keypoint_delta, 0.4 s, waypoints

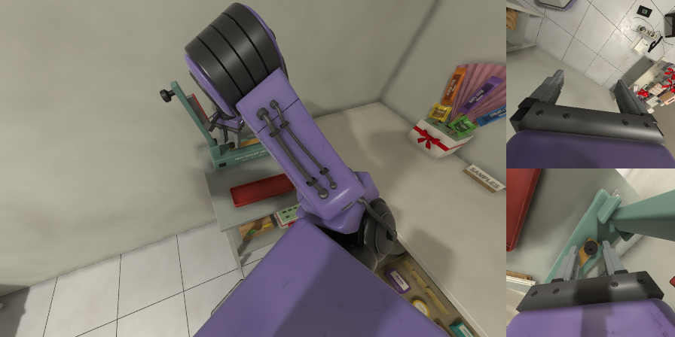R -81 484 506, 0 100 0, -92 0 40, 44. L -573 280 -69, 0 100 0, -71 0 -71, 94. Head -45 52. Camera 582, 0 79 61, 100 0 0

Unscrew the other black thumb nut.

R500512500498500499499500500 L500500501501500499500500500 E501500
